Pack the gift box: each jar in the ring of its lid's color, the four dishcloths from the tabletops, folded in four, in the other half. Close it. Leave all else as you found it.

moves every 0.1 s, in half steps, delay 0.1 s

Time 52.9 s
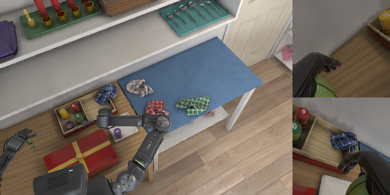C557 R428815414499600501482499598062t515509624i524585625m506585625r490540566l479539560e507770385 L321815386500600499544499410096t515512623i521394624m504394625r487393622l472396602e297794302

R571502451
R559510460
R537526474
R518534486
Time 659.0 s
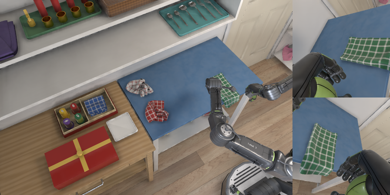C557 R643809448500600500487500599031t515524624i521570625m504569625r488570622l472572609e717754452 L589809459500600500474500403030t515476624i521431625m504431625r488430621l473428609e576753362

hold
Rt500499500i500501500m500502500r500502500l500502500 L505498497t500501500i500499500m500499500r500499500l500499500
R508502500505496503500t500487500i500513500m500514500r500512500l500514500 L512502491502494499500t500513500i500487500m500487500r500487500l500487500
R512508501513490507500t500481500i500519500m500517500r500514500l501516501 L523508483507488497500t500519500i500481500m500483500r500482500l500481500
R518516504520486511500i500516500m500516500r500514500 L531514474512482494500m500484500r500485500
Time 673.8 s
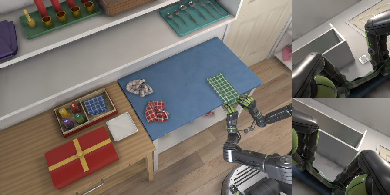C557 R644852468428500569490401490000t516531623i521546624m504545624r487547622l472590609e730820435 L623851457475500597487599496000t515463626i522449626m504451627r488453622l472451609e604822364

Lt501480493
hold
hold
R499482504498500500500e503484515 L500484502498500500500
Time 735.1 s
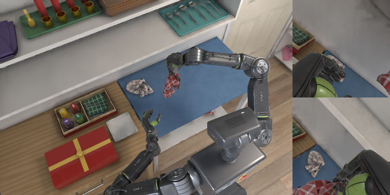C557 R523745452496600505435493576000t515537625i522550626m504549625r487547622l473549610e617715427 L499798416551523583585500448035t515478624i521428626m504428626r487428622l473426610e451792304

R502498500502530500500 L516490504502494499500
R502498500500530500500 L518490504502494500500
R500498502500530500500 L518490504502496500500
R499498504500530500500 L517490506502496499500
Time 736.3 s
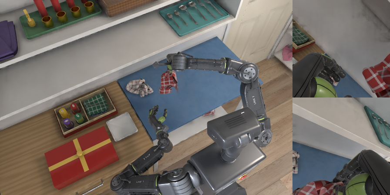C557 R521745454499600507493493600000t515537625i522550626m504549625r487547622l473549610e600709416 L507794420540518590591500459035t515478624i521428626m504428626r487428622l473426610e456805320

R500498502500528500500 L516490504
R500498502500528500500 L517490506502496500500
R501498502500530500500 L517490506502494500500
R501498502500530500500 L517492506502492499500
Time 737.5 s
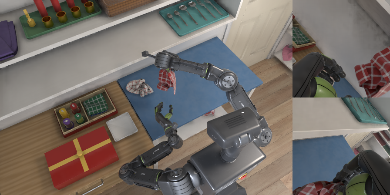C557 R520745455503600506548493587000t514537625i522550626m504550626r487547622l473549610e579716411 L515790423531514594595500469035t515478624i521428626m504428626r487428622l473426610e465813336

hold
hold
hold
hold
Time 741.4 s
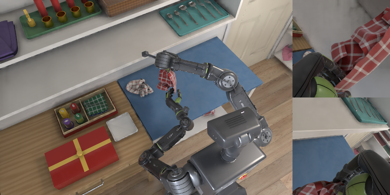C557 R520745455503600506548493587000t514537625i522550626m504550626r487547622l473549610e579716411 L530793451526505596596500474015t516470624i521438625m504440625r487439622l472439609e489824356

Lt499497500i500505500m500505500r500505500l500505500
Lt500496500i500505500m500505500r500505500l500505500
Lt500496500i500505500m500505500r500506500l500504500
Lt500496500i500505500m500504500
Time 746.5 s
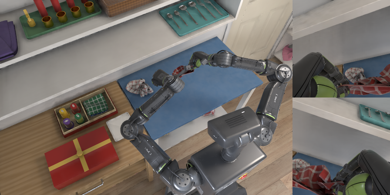C557 R552757466459591501463482591000t515538625i522551626m504550626r487547622l473549610e654737433 L510756444507596528570516430000t516462625i521449626m504453625r487453622l473451609e472755371

R506520493502478509500t501515495 L507454506477508517500e536422502
R502518492503480507500 L507458506480508516500e537434500
R499514494503484505500 L503466505485506513500e534448502
R501510494501490504500 L501478502490504508500e523468499
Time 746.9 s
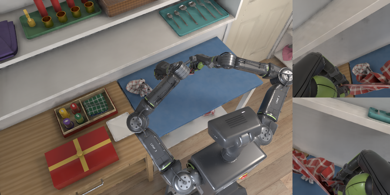C557 R552761465453588496451477584000t516538625i522551626m504550626r487547622l473549610e660744432 L512747445496599511564511424000t516462625i521449626m504453625r487453622l473451609e480738372

Le513482499
L497494497500500502500
hold
hold
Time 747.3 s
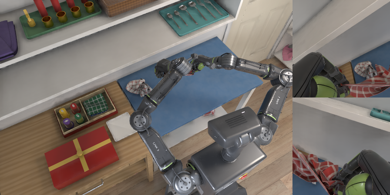C557 R552762464451587495448476582000t516538625i522552626m504550626r487547622l473549610e661746432 L512745445493599507562510422000t516462625i521449626m504453625r487453622l473451609e484733372

hold
R500500498502500499500
Rt500510497i498494498m500500499r500504500l499503500
Rt500498499i499506501m500510500r499514501l498509501
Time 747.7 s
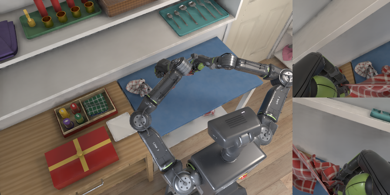C557 R552762464451587495448475582000t516538625i522552626m504550626r487547622l473549610e661746432 L512745445493599507562510422000t516462625i521449626m504453625r487453622l473451609e484733372

Rt499486499i499516500m500522501r499525502l499522500
Rt499482500i499519499m500517500r500518500l500522500
Ri499517499m500513499r501509499l501513499
Ri500508499r501505498l501507499
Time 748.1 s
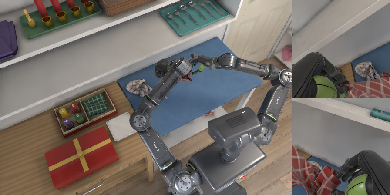C557 R553763465452587495448476582023t515529624i521564626m504567627r487568623l471568610e661746432 L512745445493599508562510423000t516462625i521449626m504453625r487453622l473451609e483733372

hold
hold
hold
hold
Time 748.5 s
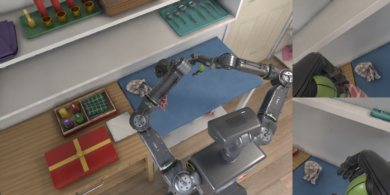C557 R553763465452587495448476582037t515521625i521572625m504572625r488572621l472574609e661746432 L512745445493599508562510423000t516462625i521449626m504453625r487453622l473451609e483733372

hold
hold
R499498498
hold
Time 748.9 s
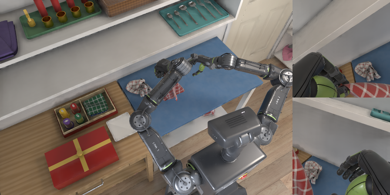C557 R553762465452587495448476582037t515521625i521572625m504572625r488573621l472574609e661746432 L512745445493599508562510423000t516462625i521449626m504453625r487453622l473451609e483733372

hold
hold
hold
R497496495
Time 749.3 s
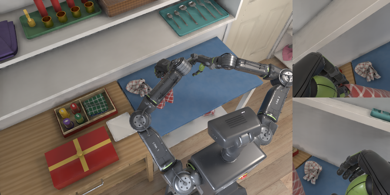C557 R552763465452587495448476582037t515521625i521572625m504572625r488573621l472574609e661746432 L512745445493599508562510423000t516462625i521449626m504453625r487453622l473451609e483733372

R496498493
hold
R497498495
hold
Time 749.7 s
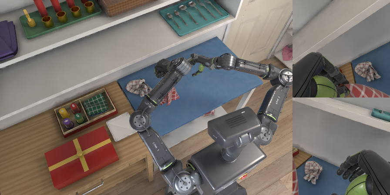C557 R552763464452587495448476582037t515521625i521572625m504572625r488573621l472574609e661746432 L512745445493599508562510423000t516462625i521449626m504453625r487453622l473451609e483733372

hold
hold
R507506496494502507500
R514516493491506514500
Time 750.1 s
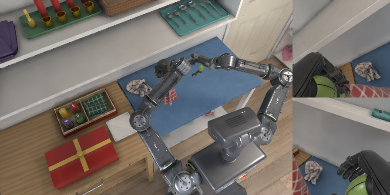C557 R552763464451587495448476582037t515521625i521572625m504572625r488573621l472575609e661746432 L512745445493599508562510423000t516462625i521449626m504453625r487453622l473451609e483733372

R522526493487510520500
R525534491484510523500
R525538489483512527500
R522540487483512527500
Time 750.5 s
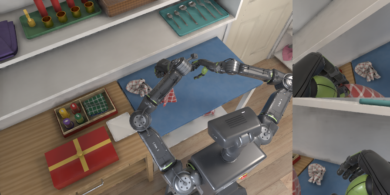C557 R556769463438578490458478588037t515521625i521572625m504572625r488573621l472575609e668752429 L512745445493599508562510423000t516462625i521449626m504453625r487453622l473451609e483733372

R514542485483512527500
R508542483482512527500
R504542482482512527500
R500542482483512527500
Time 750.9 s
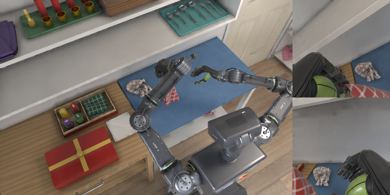C557 R559778460423562488471482594037t515521625i521572625m504572625r488573621l472575609e676760424 L512745445493599508562510423000t516462625i521449626m504453625r487453622l473451609e483733372

R497544479483512527500
R493546478483512527500
R491546477483512527500
R491546477482512527500
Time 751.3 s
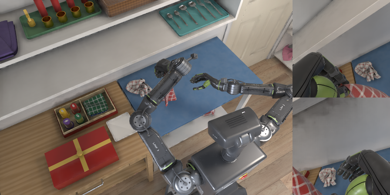C557 R558787456411544489482489598037t515521625i521572625m504572625r488573621l472575609e679767422 L512745445493599508562510423000t516462625i521449626m504453625r487453622l473451609e483733372

R492540480484510525500
R494532482487508522500
R495524487490506516500
R496514491493504511500
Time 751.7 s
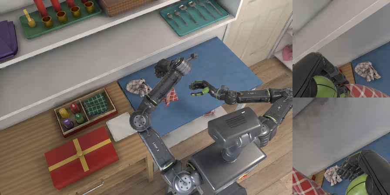C557 R556795453405529490489497599037t515521625i521572625m504572625r488573621l472575609e678774422 L512745445493599508562510423000t516462625i521449626m504453625r487453622l473451609e483733372

R497506493
R497500495500502502500
R499498498
hold
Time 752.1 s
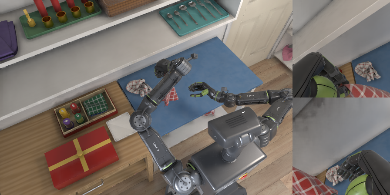C557 R556797452403524492492500600037t515521625i521572625m504572625r488573621l472575609e677776422 L512745445493599508562510423000t516462625i521449626m504453625r487453622l473451609e483733372

hold
hold
hold
hold
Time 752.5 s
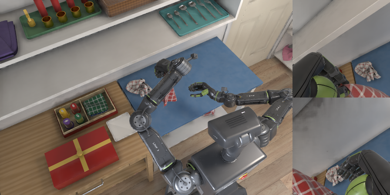C557 R556797452403524492492500600037t515521625i521572625m504572625r488573621l472575609e677776422 L512745445493599508562510423000t516462625i521449626m504453625r487453622l473451609e483733372

hold
hold
hold
hold
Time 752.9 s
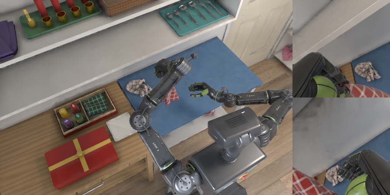C557 R556797452403524492492500600037t515521625i521572625m504572625r488573621l472575609e677776422 L512745445493599508562510423000t516462625i521449626m504453625r487453622l473451609e483733372

hold
hold
hold
hold
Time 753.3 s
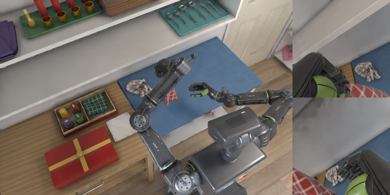C557 R556797452403524492492500600037t515521625i521572625m504572625r488573621l472575609e677776422 L512745445493599508562510423000t516462625i521449626m504453625r487453622l473451609e483733372

hold
hold
hold
hold
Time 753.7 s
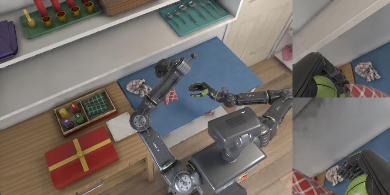C557 R556797452403524492492500600037t515521625i521572625m504572625r488573621l472575609e677776422 L512745445493599508562510423000t516462625i521449626m504453625r487453622l473451609e483733372

hold
hold
hold
hold
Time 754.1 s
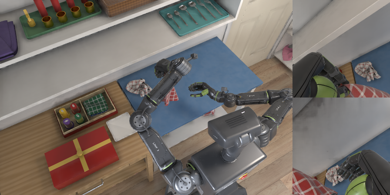C557 R556797452403524492492500600037t515521625i521572625m504572625r488573621l472575609e677776422 L512745445493599508562510423000t516462625i521449626m504453625r487453622l473451609e483733372

hold
hold
hold
hold
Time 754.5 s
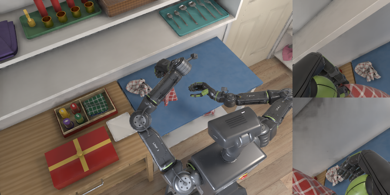C557 R556797452403524492492500600037t515521625i521572625m504572625r488573621l472575609e677776422 L512745445493599508562510423000t516462625i521449626m504453625r487453622l473451609e483733372

hold
hold
hold
hold
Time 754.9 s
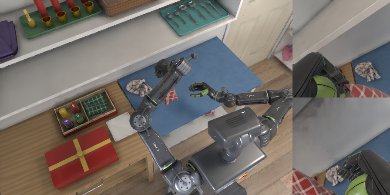C557 R556797452403524492492500600037t515521625i521572625m504572625r488573621l472575609e677776422 L512745445493599508562510423000t516462625i521449626m504453625r487453622l473451609e483733372

hold
hold
hold
hold
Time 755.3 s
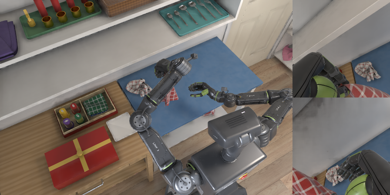C557 R556797452403524492492500600037t515521625i521572625m504572625r488573621l472575609e677776422 L512745445493599508562510423000t516462625i521449626m504453625r487453622l473451609e483733372

hold
hold
hold
hold
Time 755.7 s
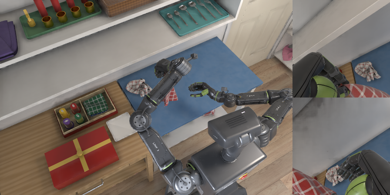C557 R556797452403524492492500600037t515521625i521572625m504572625r488573621l472575609e677776422 L512745445493599508562510423000t516462625i521449626m504453625r487453622l473451609e483733372

hold
R492498490500502500500 L495500495502490500500e501492496
R485498484500504500500 L489504493504480499500e502482490
R480500479500506500500e483524512 L483504492506476499500e503476488
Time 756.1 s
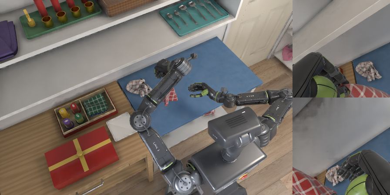C557 R555797451403524493493500600037t515521625i521572625m504572625r488573621l472575609e677776423 L512746445493599508566511426000t516462625i521449626m504453625r487453622l473451609e484732372

R478500479502506500500 L482504490504474499500e505476489
R478500479501506502500 L484502490504472499500e511474490
R478500479500506502500 L484506490504470499500e512474491
R476500478500506500500e472532514 L484504490506470501500e514476491
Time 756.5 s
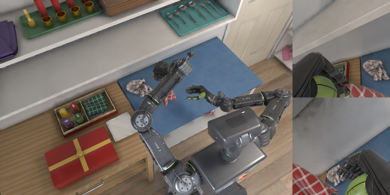C557 R550798447403523497497499600037t515521625i521572625m504572625r488573621l472575609e672781426 L508747444492599511580513441000t516462625i521449626m504453625r487453622l473451609e484727369

R476498478500506500500e471536512 L484504490506472501500e516478493
R478500479500506502500e471534512 L484504490504472499500e516478493
R478498479501506502500e469532511 L483504492504472499500e518478494
R478500479500506500500e467534511 L483504492506472499500e520478494
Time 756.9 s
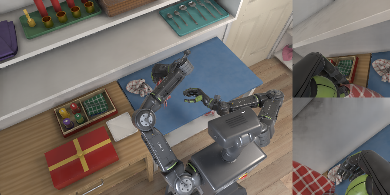C557 R546798443403522502501500600037t515521625i521572625m504572625r488573621l472575609e666788429 L505748442489599512590515460000t516462625i521449626m504453625r487453622l473451609e487722367

R478500479500506500500e463538510 L484506490506472499500e520480494
R478500479500506500500e461538507 L484504490504472499500e521482497
R478500479500506500500e460538505 L484504490504472501500e523482499
R478498479501506502500e458538503 L484504490504472501500e523484499
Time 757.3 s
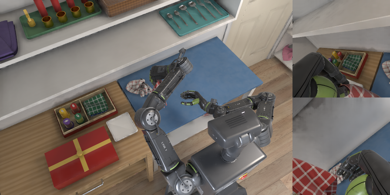C557 R541798439403523506506500600037t515521625i521572625m504572625r488573621l472575609e659796431 L501750441487598513597516481000t516461625i521449626m504453625r487453622l473451609e491718366

R478500479500506502500e459540501 L484504490504472499500e523486499
R478502479500506500500e457540498 L483504492504472499500e524486502
R478500479500506500500e454542495 L481504492506470499500e524488503
R478500479500506502500e454542494 L484504490506472501500e519496506
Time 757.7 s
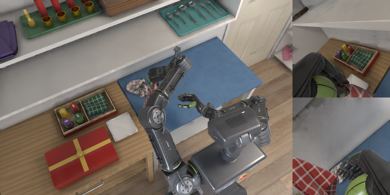C557 R536799435403522510510499599037t515521625i521572625m504572625r488573621l472575609e650804431 L498751440484598514599516502000t516461625i521449626m504453625r487453622l473451609e496714365

R476500478500506502500e453540491 L484504490504472501500e512504511
R478500479500506500500 L484504490504472499500e514502509
R478500479502506500500 L483506492504472499500e519498506
R478502479500506500500 L484504490506472499500e517500508
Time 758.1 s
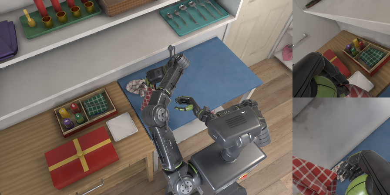C557 R532799431403521515515500599037t515521625i521572625m504572625r488573621l472575609e640812429 L494753439481597514596515524000t515461625i521449626m504453625r487453622l473451609e499714367

R480500479500506500500 L486504491506474501500
R483498484500506502500 L487504493504478501500
R487500487 L491502494502484499500
R494498492500502500500 L495500495
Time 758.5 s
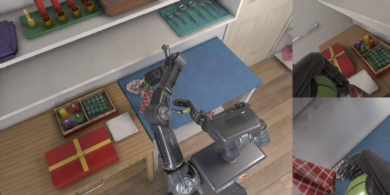C557 R528799428404520519519500598037t515521625i521572625m504572625r488573621l472575609e631817428 L491754437479597513590514541000t515461625i521449626m504453625r487453622l473451609e502715369

R497498495 L499498496500498500500
hold
L500498498
hold
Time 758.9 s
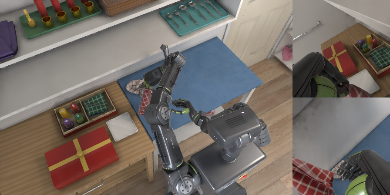C557 R527800428404521519520500598037t515521625i521572625m504572625r488573621l472575609e629818427 L491754437479597513589514543000t515461625i521449626m504453625r487453622l473451609e502715369

R500498498
L497498495
R502498499
L497498495
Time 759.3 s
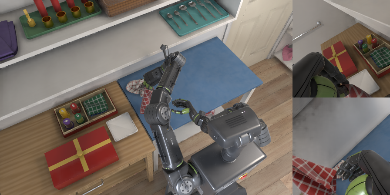C557 R527800428404521519519500598037t515521625i521572625m504572625r488573621l472575609e629818427 L491754437479597513589514543000t515461625i521449626m504453625r487453622l473451609e502715369

hold
R499498498
hold
hold
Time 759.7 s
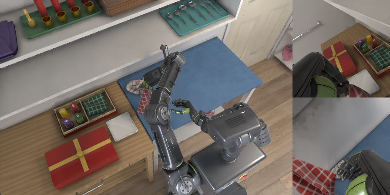C557 R528800428404521519519500598037t515521625i521572625m504572625r488573621l472575609e629818427 L490754437479597513589514543000t515461625i521449626m504453625r487453622l473451609e502715369

hold
hold
hold
hold
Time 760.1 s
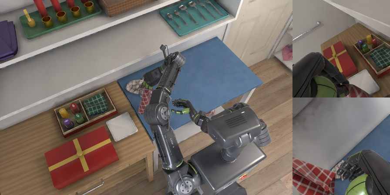C557 R528800428404521519519500598037t515521625i521572625m504572625r488573621l472575609e629818427 L490754437479597513589514543000t515461625i521449626m504453625r487453622l473451609e502715369

hold
hold
hold
hold
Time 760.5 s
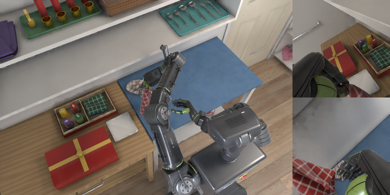C557 R528800428404521519519500598037t515521625i521572625m504572625r488573621l472575609e629818427 L490754437479597513589514543000t515461625i521449626m504453625r487453622l473451609e502715369

hold
hold
hold
hold
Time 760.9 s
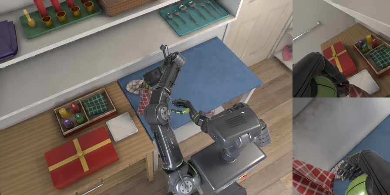C557 R528800428404521519519500598037t515521625i521572625m504572625r488573621l472575609e629818427 L490754437479597513589514543000t515461625i521449626m504453625r487453622l473451609e502715369

hold
hold
hold
hold
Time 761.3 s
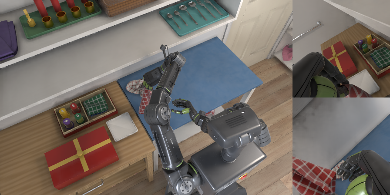C557 R528800428404521519519500598037t515521625i521572625m504572625r488573621l472575609e629818427 L490754437479597513589514543000t515461625i521449626m504453625r487453622l473451609e502715369

hold
hold
hold
hold
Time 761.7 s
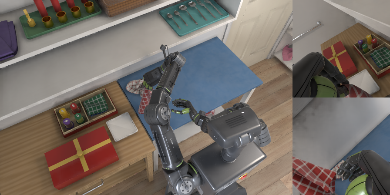C557 R528800428404521519519500598037t515521625i521572625m504572625r488573621l472575609e629818427 L490754437479597513589514543000t515461625i521449626m504453625r487453622l473451609e502715369

hold
hold
hold
hold
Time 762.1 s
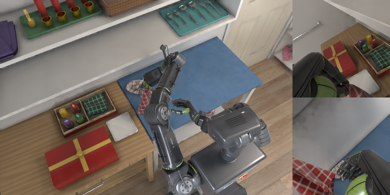C557 R528800428404521519519500598037t515521625i521572625m504572625r488573621l472575609e629818427 L490754437479597513589514543000t515461625i521449626m504453625r487453622l473451609e502715369

hold
hold
hold
hold
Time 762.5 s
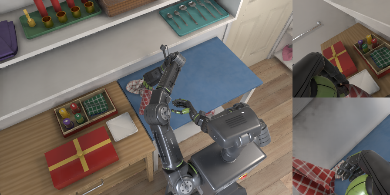C557 R528800428404521519519500598037t515521625i521572625m504572625r488573621l472575609e629818427 L490754437479597513589514543000t515461625i521449626m504453625r487453622l473451609e502715369

hold
hold
hold
hold
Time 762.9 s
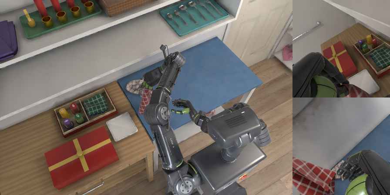C557 R528800428404521519519500598037t515521625i521572625m504572625r488573621l472575609e629818427 L490754437479597513589514543000t515461625i521449626m504453625r487453622l473451609e502715369

hold
hold
hold
hold
L501498496509496504500
